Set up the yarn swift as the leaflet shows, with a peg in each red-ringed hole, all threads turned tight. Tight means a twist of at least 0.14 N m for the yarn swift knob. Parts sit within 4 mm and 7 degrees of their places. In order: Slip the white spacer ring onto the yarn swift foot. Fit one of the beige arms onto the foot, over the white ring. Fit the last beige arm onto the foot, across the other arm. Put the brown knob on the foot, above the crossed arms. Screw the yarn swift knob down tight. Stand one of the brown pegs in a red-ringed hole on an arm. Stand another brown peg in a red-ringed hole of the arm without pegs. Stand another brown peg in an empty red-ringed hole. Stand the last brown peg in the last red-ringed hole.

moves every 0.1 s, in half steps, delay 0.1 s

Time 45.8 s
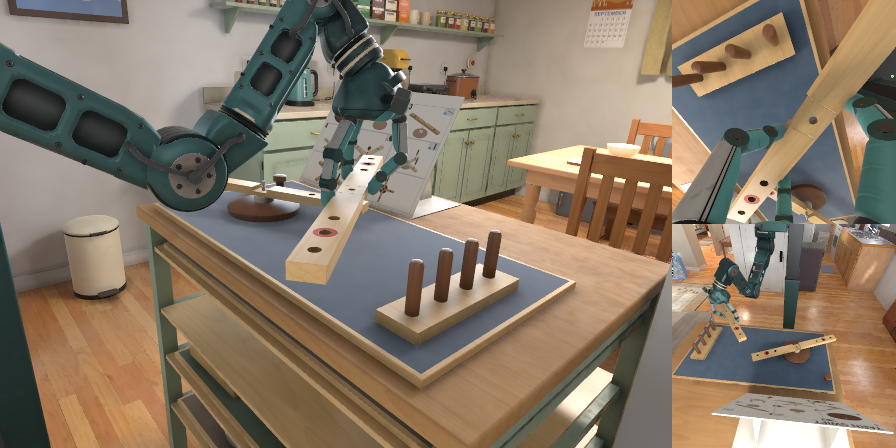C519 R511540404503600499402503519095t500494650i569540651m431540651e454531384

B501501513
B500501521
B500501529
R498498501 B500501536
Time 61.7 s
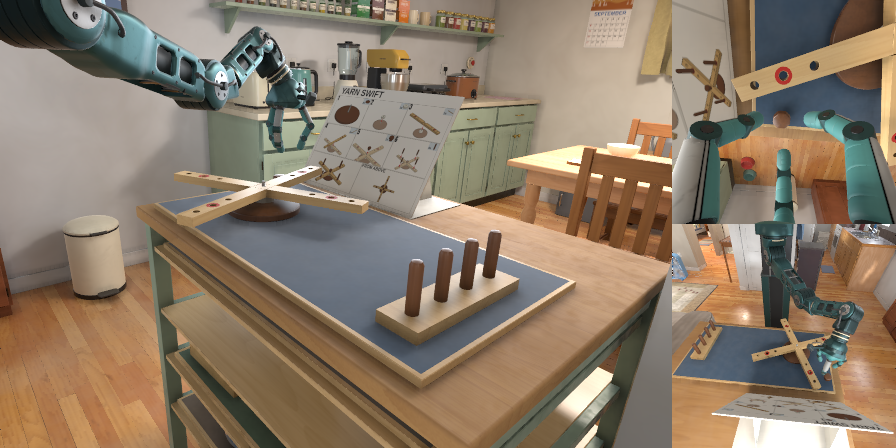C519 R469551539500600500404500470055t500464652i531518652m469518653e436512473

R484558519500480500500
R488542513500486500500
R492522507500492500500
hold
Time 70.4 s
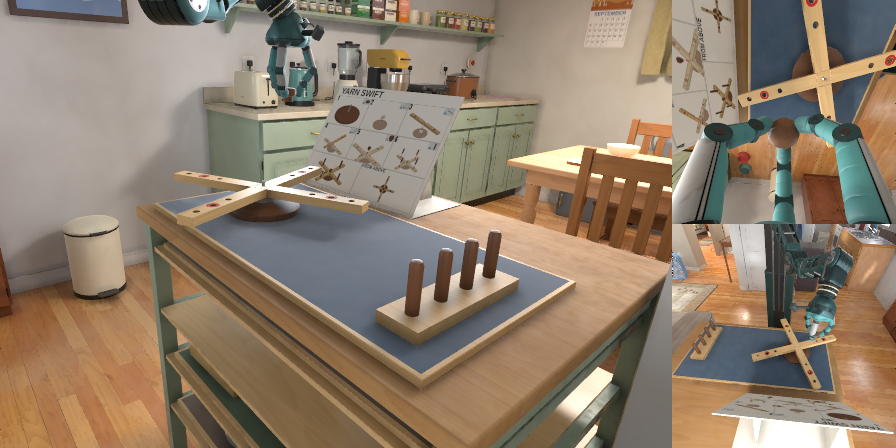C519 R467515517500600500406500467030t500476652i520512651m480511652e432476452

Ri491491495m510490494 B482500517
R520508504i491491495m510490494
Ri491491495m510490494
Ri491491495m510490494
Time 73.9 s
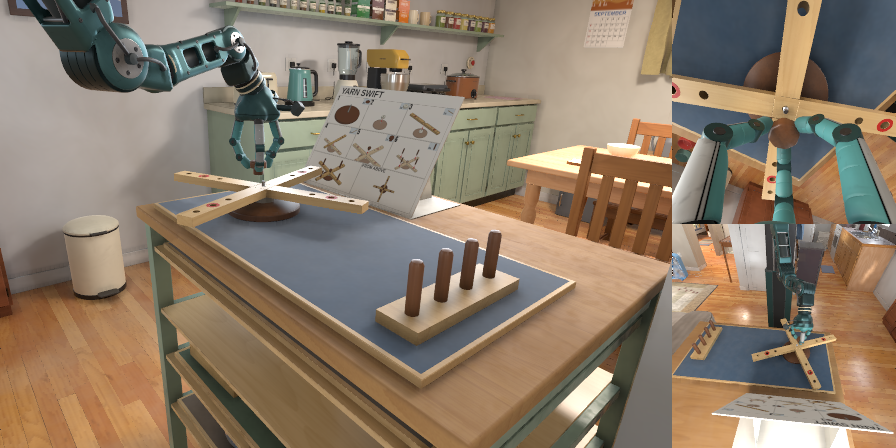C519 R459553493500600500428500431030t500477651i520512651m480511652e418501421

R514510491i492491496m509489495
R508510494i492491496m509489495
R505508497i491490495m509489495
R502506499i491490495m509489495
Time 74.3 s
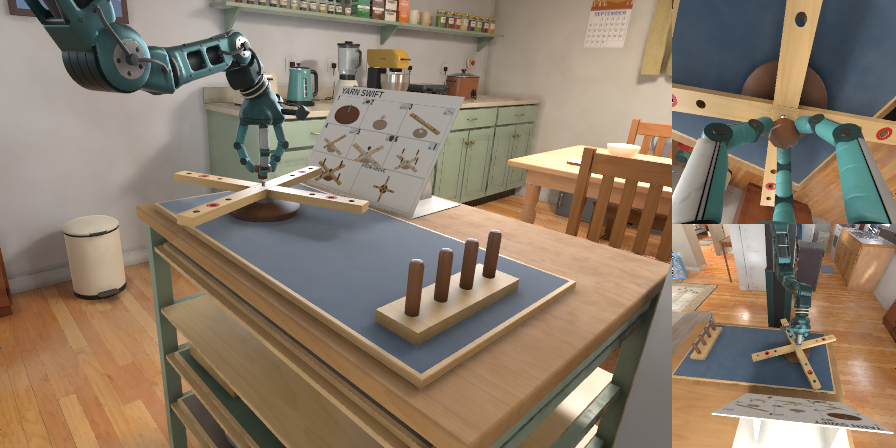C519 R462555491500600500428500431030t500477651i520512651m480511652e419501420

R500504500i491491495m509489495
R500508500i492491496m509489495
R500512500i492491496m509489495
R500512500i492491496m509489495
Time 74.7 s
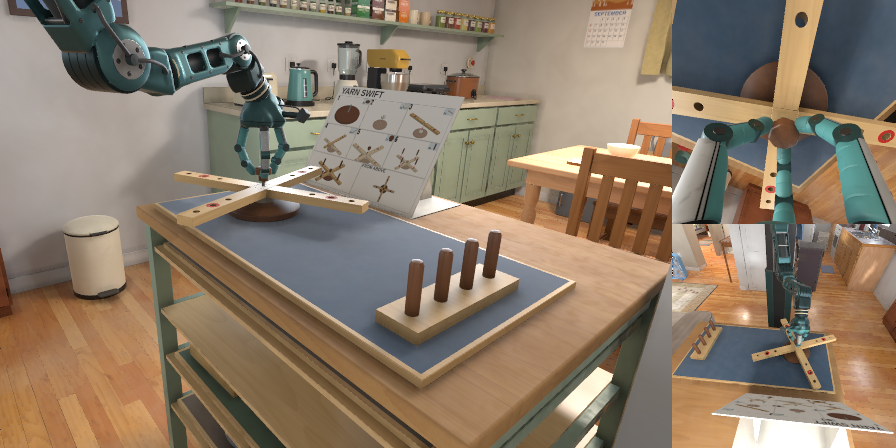C519 R462556491500600500428500431030t500477651i520512651m480511652e419501420

R500508500i491490495m509489495
Ri492491496m509489495
Rt500513494i490489494m511487493
Rt500512495i491490495m510488494
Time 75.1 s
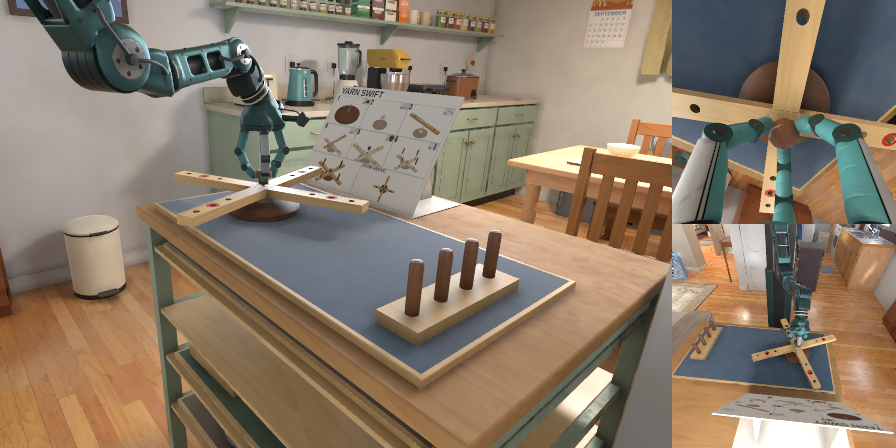C519 R462557491500600500428500431030t500477651i520512651m480512652e419501420

R500502500500512500500i491490495m510488494
R500500500500536500500t500514494i489489494m512487493
R500502500500560500500t500515493i487487492m514485491
R500502500500580500500t500514494i488488494m513486493
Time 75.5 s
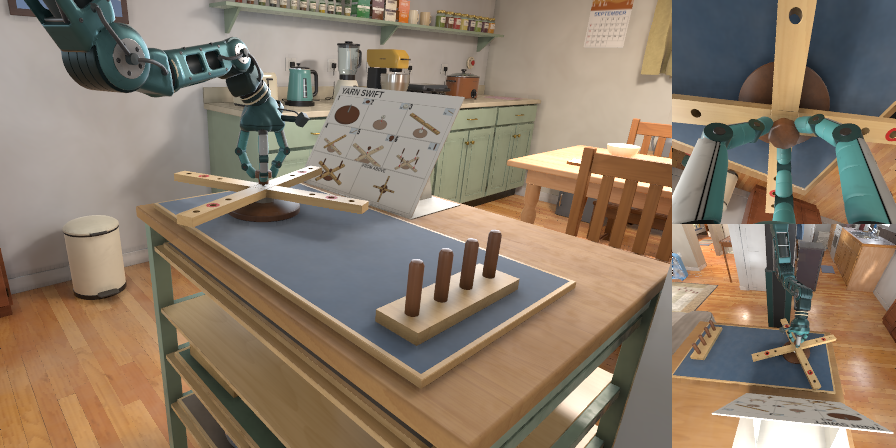C519 R462557491500600500421500439030t500477651i520512651m480511652e418501421

R500502500500594500500t500512495i491490495m510488494
R500502500498600501500t500514494i489489494m512487493
R500502500498600501500t500515493i487487492m514485491
R500502500500598500500t500516493i486487492m515485491
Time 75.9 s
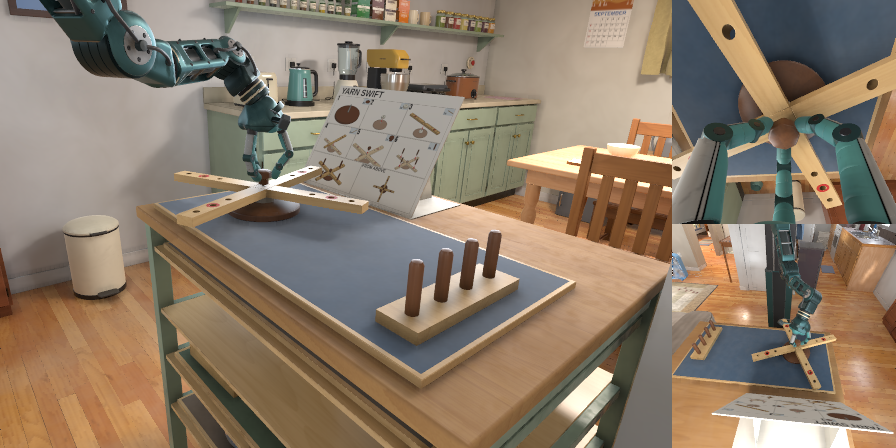C519 R462558491500600500400500496030t500477651i520512651m480511652e419495430

R500502500500592500500i486487492m515485491
R500502500500580500500i486487492m515485491
R500500500500558500500t500515493i486487492m515485491
R500500500500528500500t500514494i488488493m513486492
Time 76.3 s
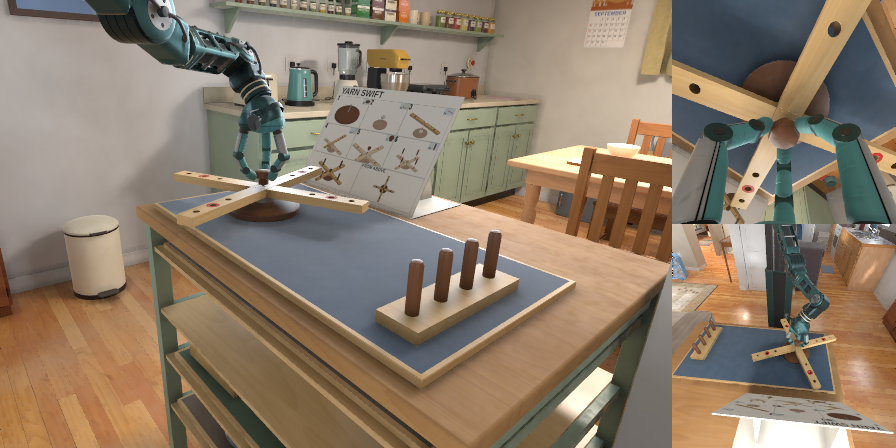C519 R462558491500600500418500557029t500477651i520511651m480511652e423482442

Rt500511495i492491496m509489495
Rt500513494i491490495m510488494
R500502500500500500500t500512495i492491496m509488495
Ri492491496m509488495
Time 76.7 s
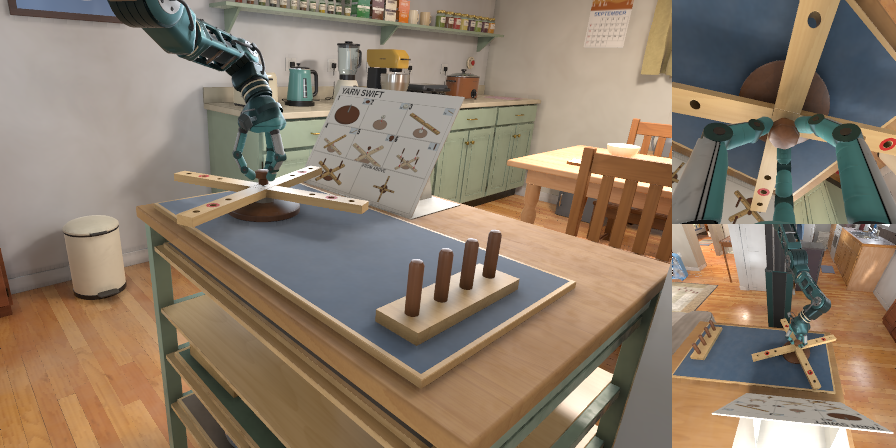C519 R462558491500600500426500567030t500477651i520512651m480511652e425478445

Ri492491496m509488495
Rt500513494i490489494m511487493
R499500498t500508497i494494497m506493497
R501498497t500501500i499499500m501499500
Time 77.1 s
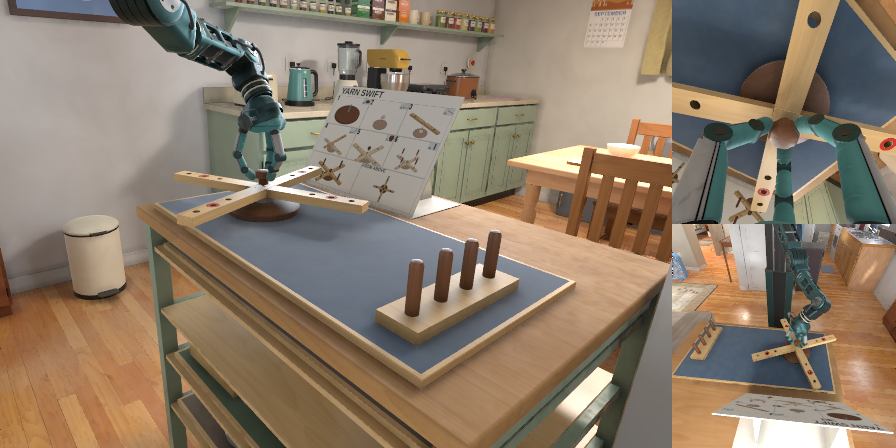C519 R462558491500600500426500567030t500477651i520512651m480511652e425477446

R502498499501488502500t500499500i501500500m499500500
R504498498503464505500t500498500i501501500m499501500
R504498498505438511500t500498500i502501500m498501500
R504498498508416516500t500498500i502501500m498501500
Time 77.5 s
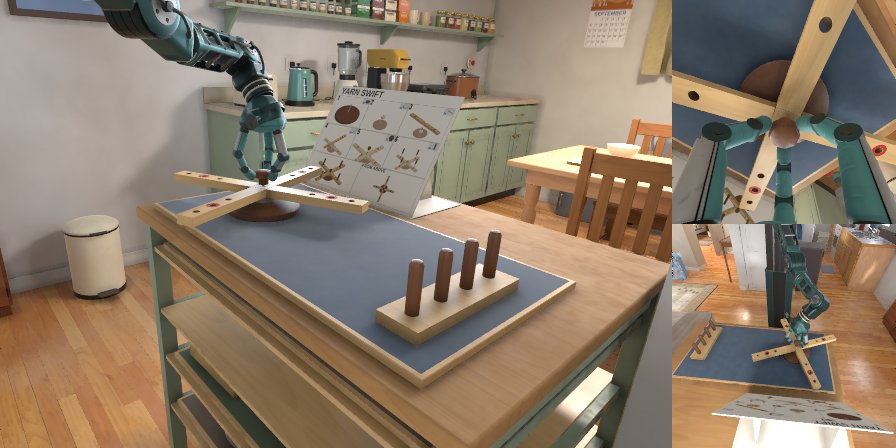C519 R462557491497600501416497554034t500475652i522513652m478513652e424482442

R504498500508402521500t500496500i504502500m495503500
R505500502504398522500t500496500i504502500
R504500503500398518500t500496500
R502500504497398512500
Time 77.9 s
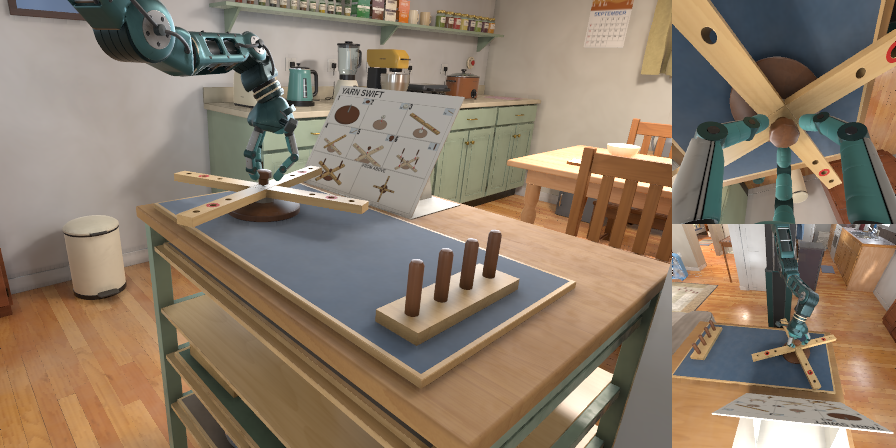C519 R462557491482598498402482489043t500470652i526515652m474515652e425491433

R500500504497404508500
R499500503499418503500t500499501i501501501
R498500501500442500500
R499500498500470500500
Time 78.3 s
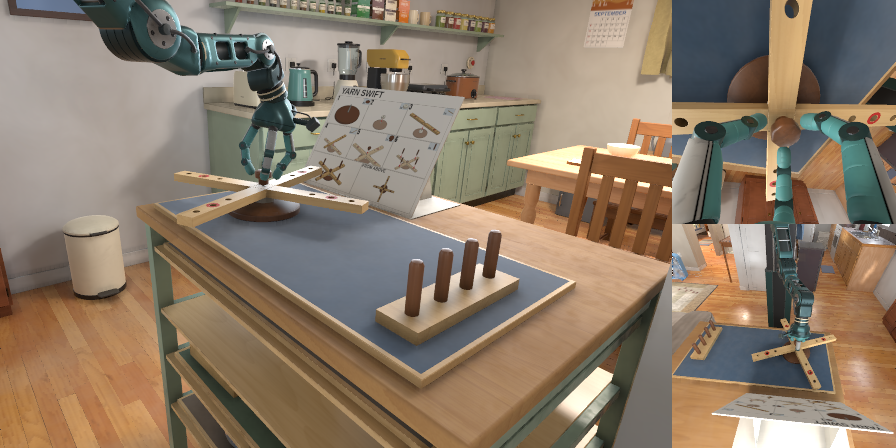C519 R462557492483597485428477434046t500468652i527516652m473516652e427491432

hold
hold
hold
Rt500506500i495497500m504498500
hold
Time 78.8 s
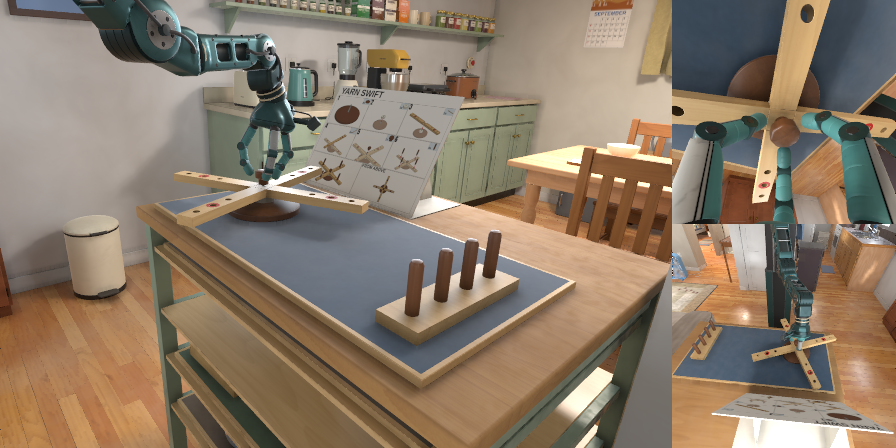C519 R462557492485597483434477429047t500468653i528516653m473516652e427491431

R500500500500502500500t500506500i495497500m504498500
Rt500506500i495497500m504498500
R500500500500502500500t500506500i495497500m504498500
R498500501500508500500t500501499i495497499m504498500
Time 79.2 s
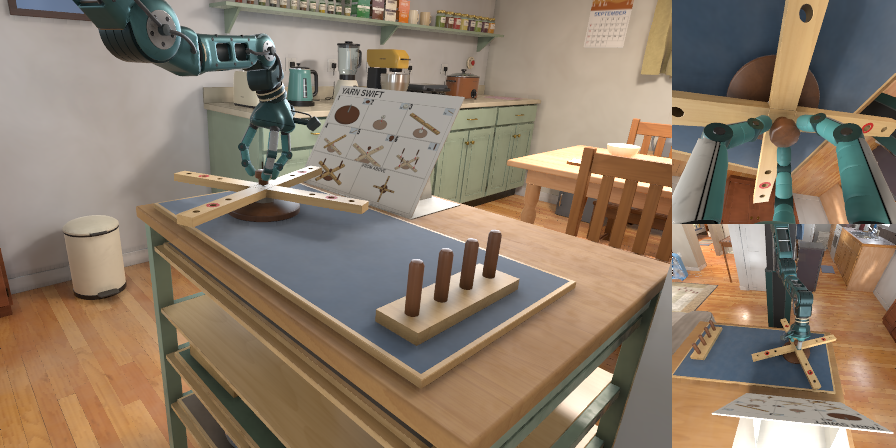C519 R462557492484597484433477429034t500475653i522513653m477513652e427491431

R499500498500532500500t500504498i495497498m504498499
R500502496500560500500t500510496i488493494m510494495
R500500496500590500500t500515494i482490491m516491492
R500500496500610500500t500516493i481489490m517490491
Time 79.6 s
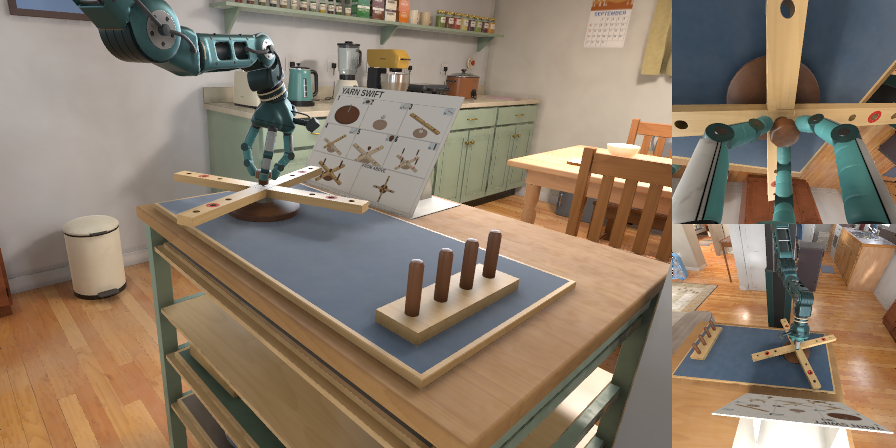C519 R462557491481597488419477445031t500476653i521512653m479512652e427491432

R500500496500622500500i482489490
R497500495500624500500
R497500495498624501500
R496500495498624501500
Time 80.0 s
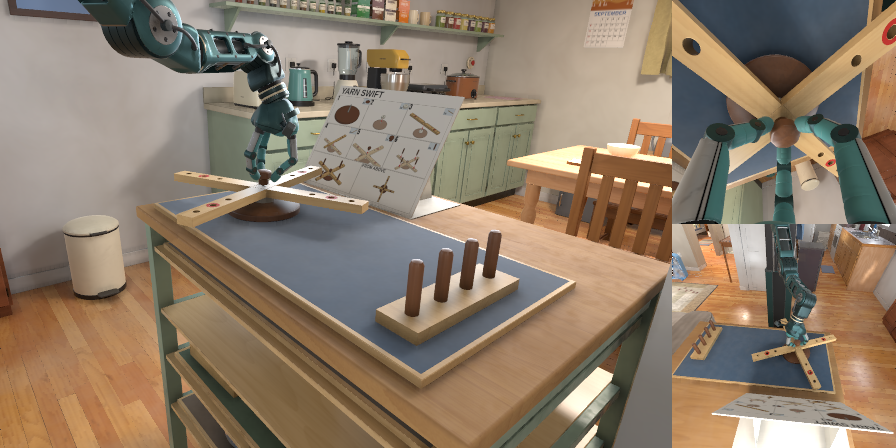C519 R462557491478597506405477521030t500477652i520512652m480512652e427489434

R496500497498624501500
R495500498500624500500
R495500498500622500500
R496500500501624502500
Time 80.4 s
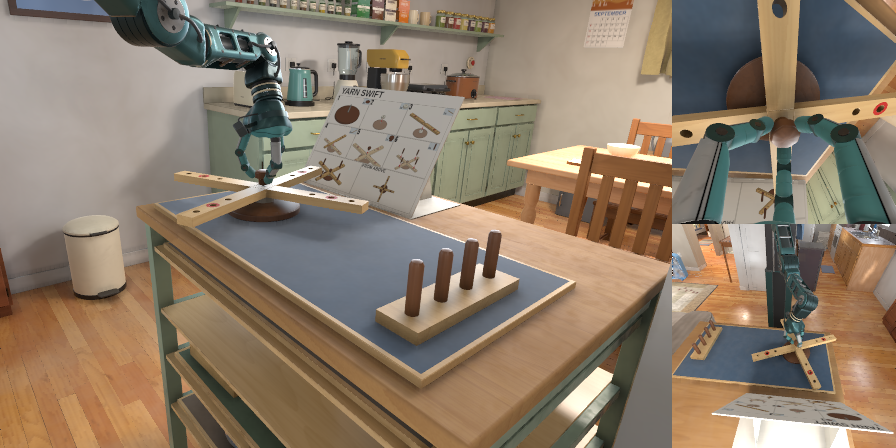C519 R462557491490597520456478587030t500477652i520512652m480512652e429485437

R494500501501624502500
R495498503500624500500
R495500503500622500500
R497500504501622502500
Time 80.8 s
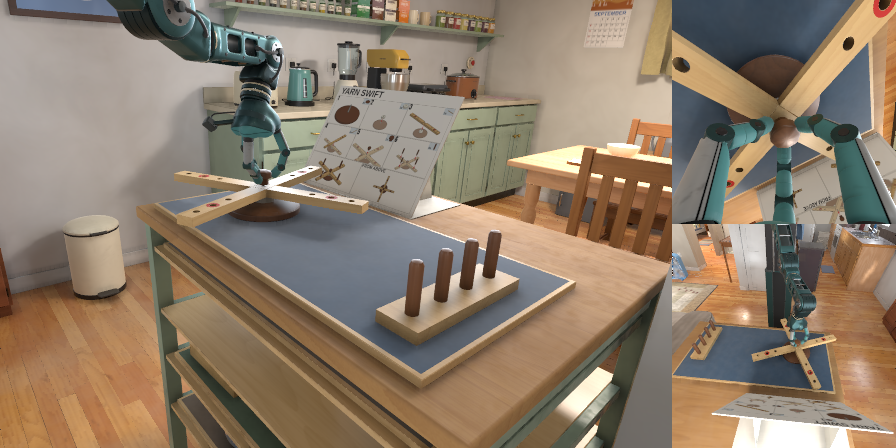C519 R462557491510597521539477589030t500477652i520511652m480512652e431482439

R497500504503624501500
R498500505500624500500
R500500504500624500500
R500500504503624501500
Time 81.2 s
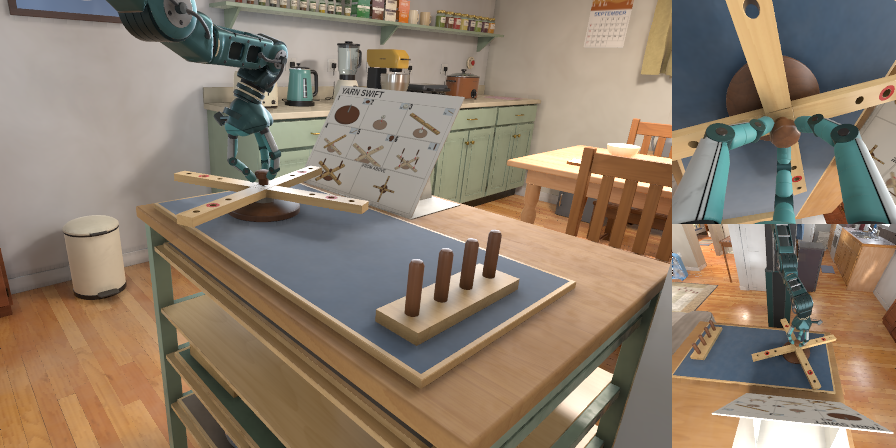C519 R461557491522597506593477528030t500477652i520512652m480512652e432483437

R502500504502624499500
R502500504500624500500
R504500503500622500500
R504500503502624499500
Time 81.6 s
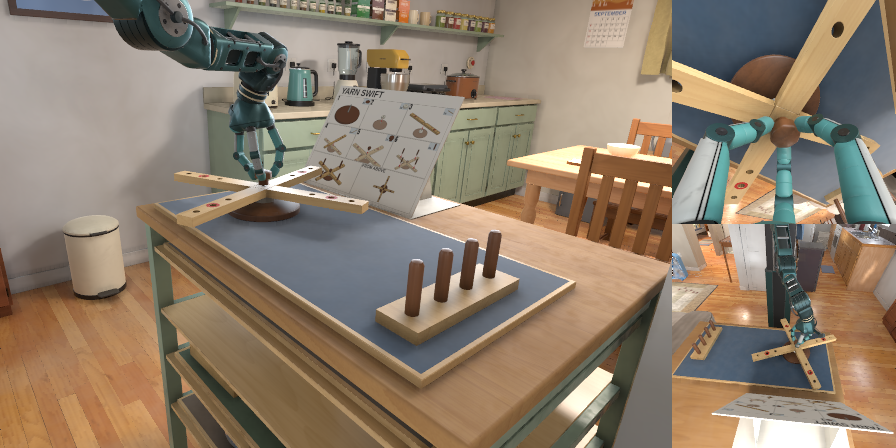C519 R461557492519597487581477446030t500477652i520512652m480512652e431487434

R503500501501624497500
R504500500500620500500
R504500498500606500500
R502500499500586500500
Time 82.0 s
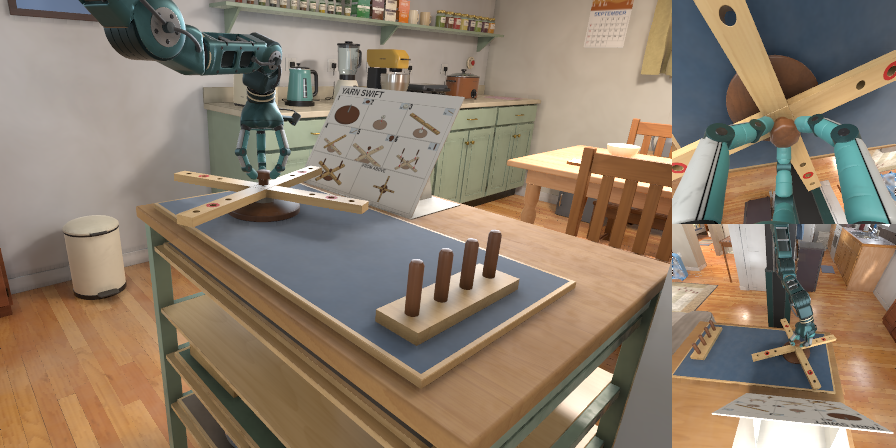C519 R462557492502597477511477403030t500477652i520512652m480512652e429490431

R500500500499550498500
Rt500514494i483489491m516490491
Ri483489491m516490491
R500498500500500500500i483488491m516490491
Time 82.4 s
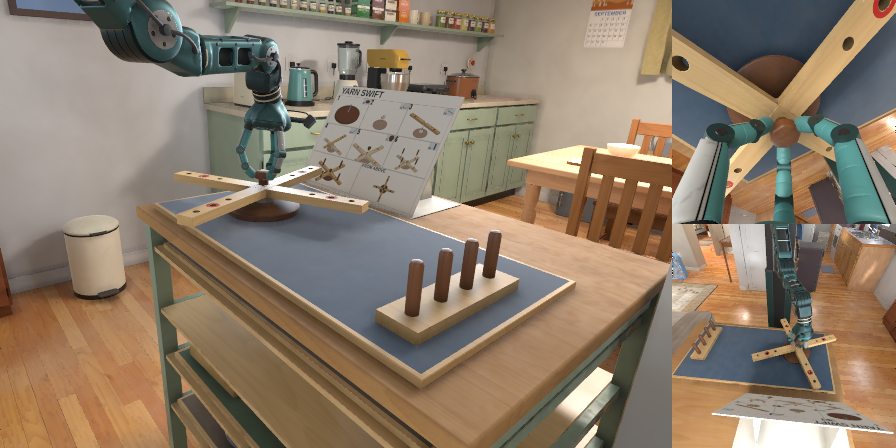C519 R462557492494597478472478407030t500477652i520512652m480512652e428491431

Ri483488490m516490491
Ri483488490m516490491
Ri483488490m516490491
Ri483488490m516490491
Ri483488490m516490491
R497498499i483488490m516490491
Ri483488490m516490491
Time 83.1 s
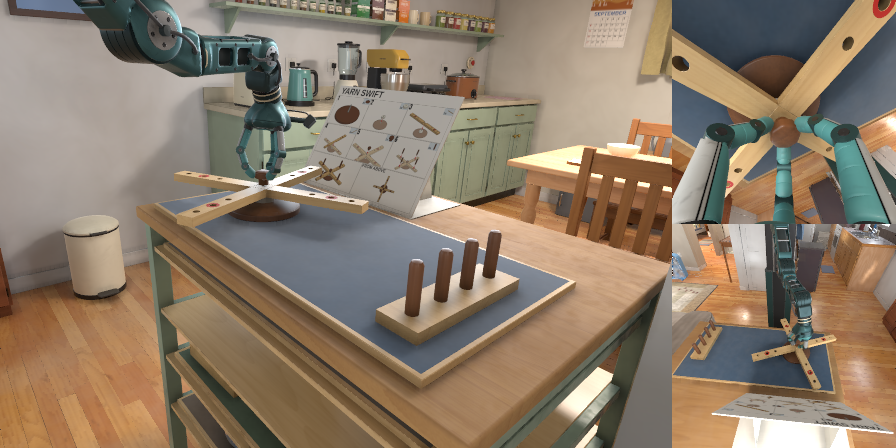C519 R462557492494597479472478407030t500477652i520512652m480512652e428491431

Ri483488490m516490491
Ri483488490m516490491
Ri483488490m516490491
Rt500507497i491494496m508495496
Rt500501500i499500500m500500501
R497498499500482500500t500499500i501500500m499500500
R497498499500452500500t500499500i501501500m499501500
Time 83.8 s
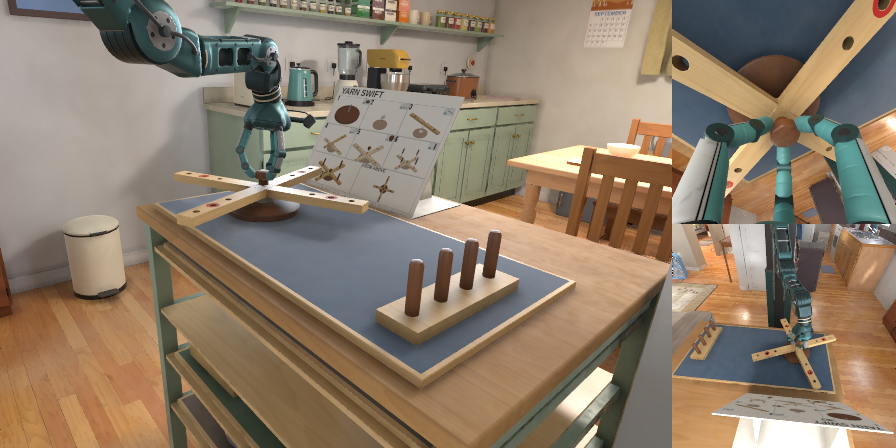C519 R462557492494597479472478407031t500476652i521512653m479512652e427491431

R497500499498422501500t500498499i501501499m498501499
R495500498498396501500t500498499i502501499
R495500498500382500500t500494500i505503500m495503500
R497500499500378500500t500494500
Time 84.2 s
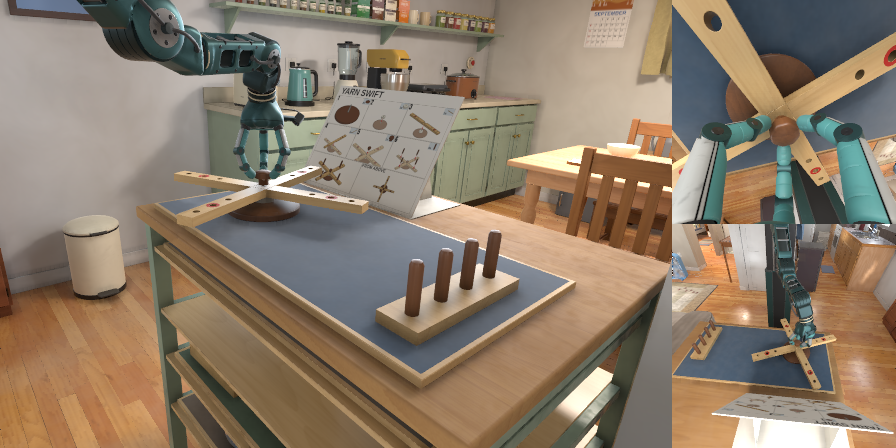C519 R461557491505597477520477405036t500474652i523513652m477513652e429490431

R499498498500378500500t500496500
R498500496501376502500t500499500
R498500496501376502500
R500500496500376500500
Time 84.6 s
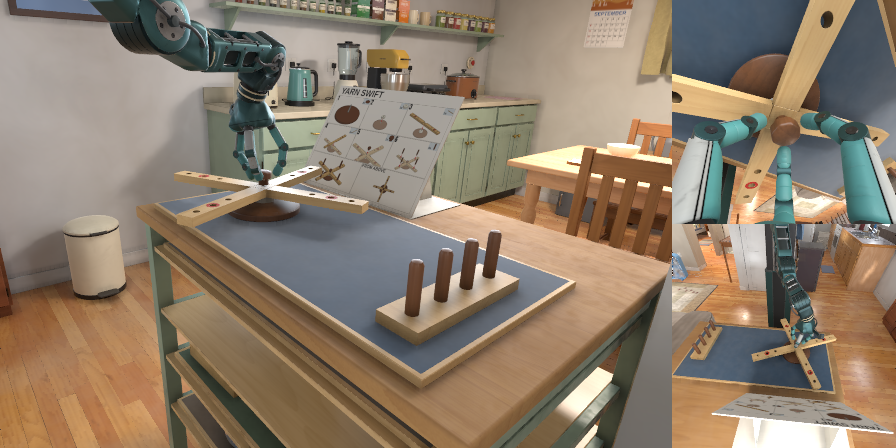C519 R461557491520597489586477454046t500468652i527516653m473515652e431487433

R501498497500376500500m499500500
R500500496498376501500
R501498497500376500500
R503500496500378500500
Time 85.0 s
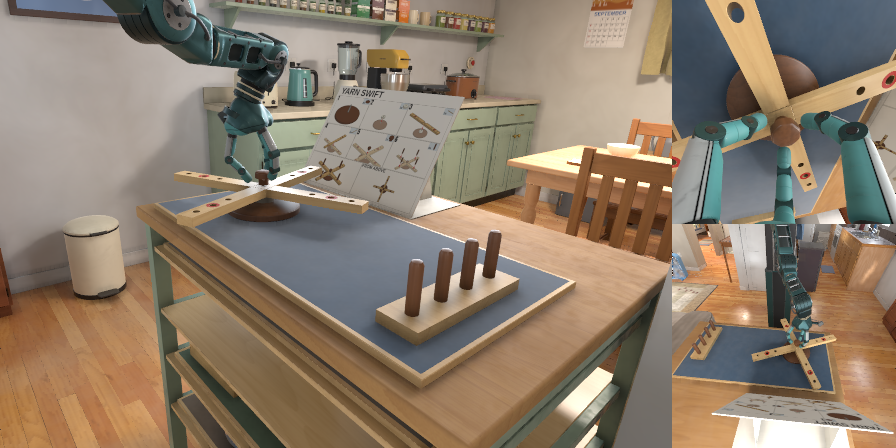C519 R461557491521597509590477537047t500468652i527516653m473516652e432484437

R504500498500378500500
R504500498498376501500
R502500499500376500500
R503498501499376498500
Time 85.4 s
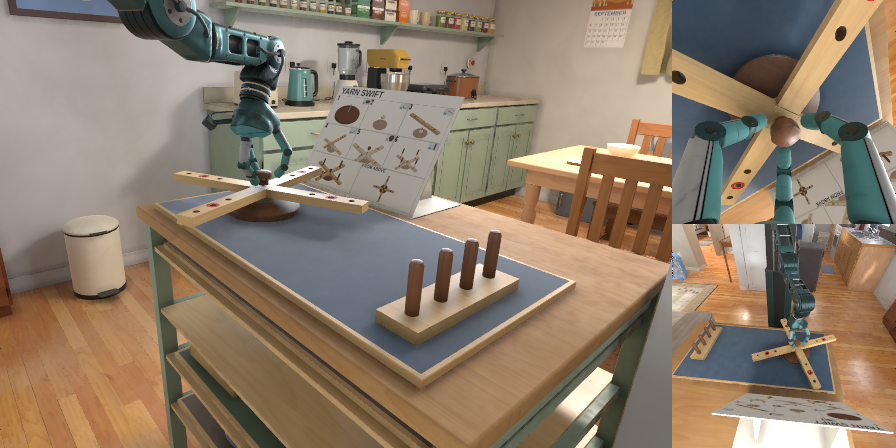C519 R462557490507597522530477593047t500468652i527516653m473516652e431482438

R503500501499376498500
R504500503499376498500
R503502501500378500500
R504500503500378500500
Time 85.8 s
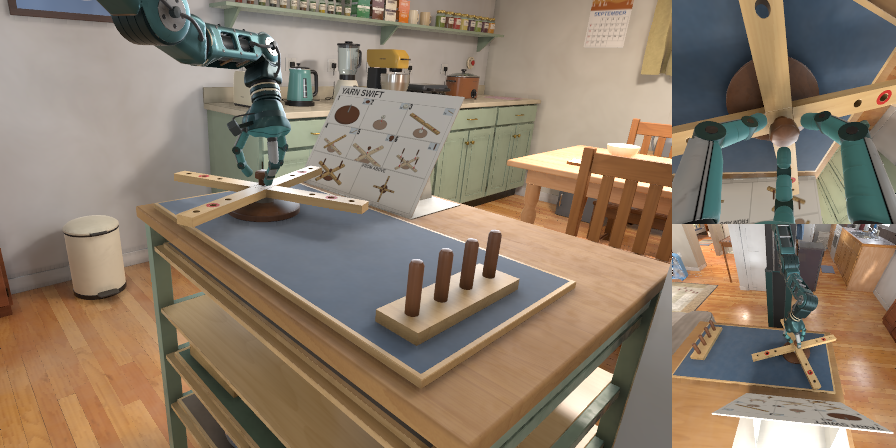C519 R462557491488597519447477582047t500468652i527516653m473516652e429485437

R502500504500376500500
R500500504500376500500
R499500503500378500500
R499500503502376499500
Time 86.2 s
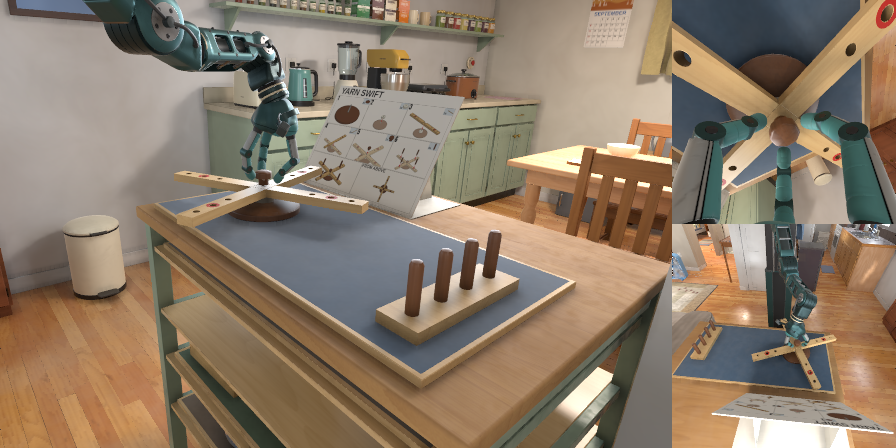C519 R462557491477597503403477512047t500468652i527516653m473516652e427488434

R499500503502386499500
R499500503501402497500
R501500502499432498500
R500500500500468500500
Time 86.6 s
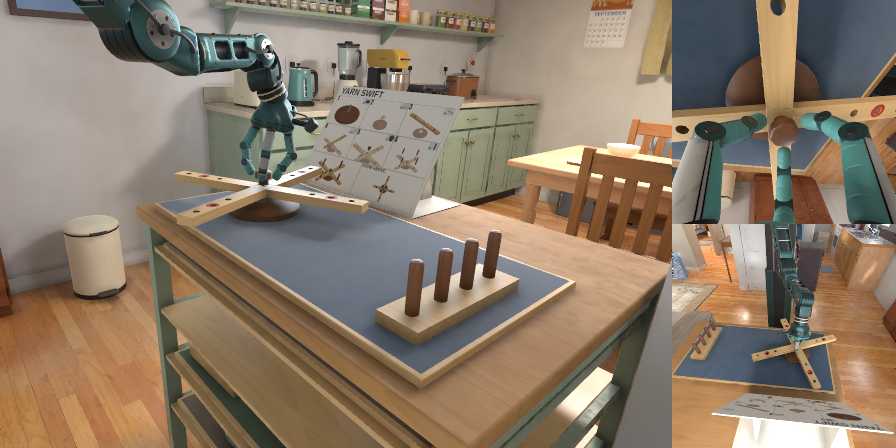C519 R462557492482597486424477439047t500468652i527516653m473516652e427491432

hold
hold
R500500500500500500500
hold
R500500500t500505500i495497500m504498500
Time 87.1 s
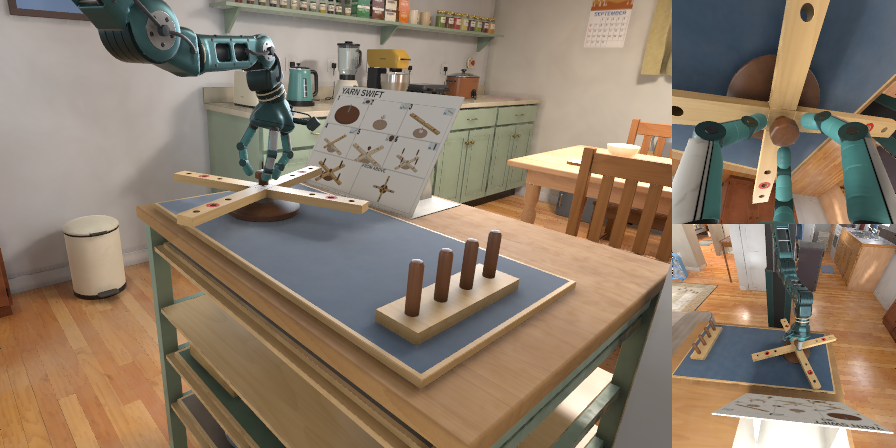C519 R462557492485597483434478429047t500468652i527516653m473516652e427491431

hold
Rt500505500i495497499m504498500
R499500498500502500500t500505500i495497499m504498500
Rt500504500i495497500m504498500
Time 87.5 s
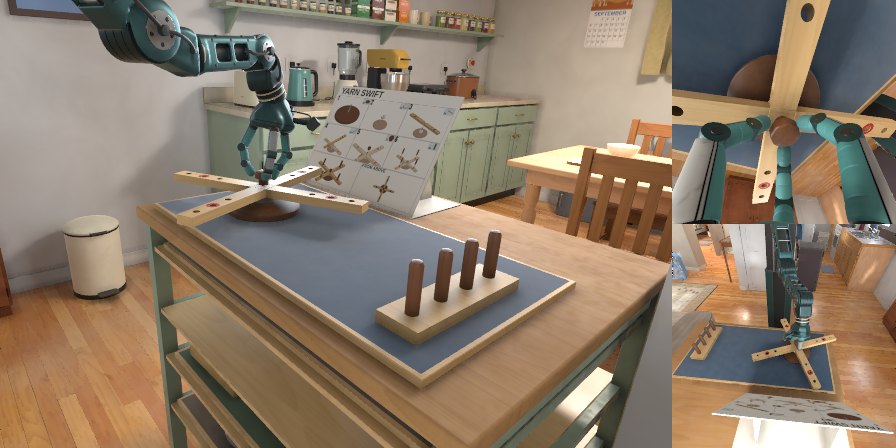C519 R462557492485597483434478429036t500474652i522513652m476514652e427491431

R500500500500502500500t500499500i500500501m504498500
R500502500500518500500t500499500i501501500m504498500
R501502497500546500500t500506498i493496497m505497498
R503500496500576500500t500511496i487492494m511494495
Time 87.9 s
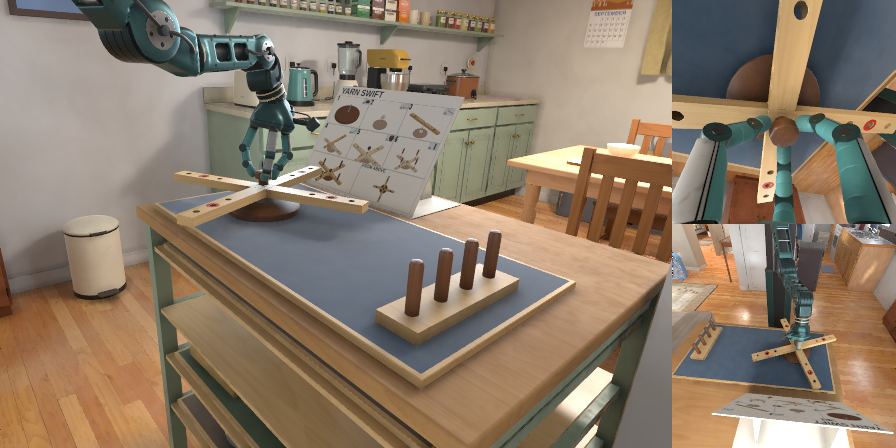C519 R462557491483597485427478435034t500474653i522513653m479512653e427491431

R503500496500602500500t500512496i486492494m512493494
R502500495500618500500i488493494
R502500495500624500500t500512495i486492493m513492493
R499500494500624500500t500513494i484491492m515491492
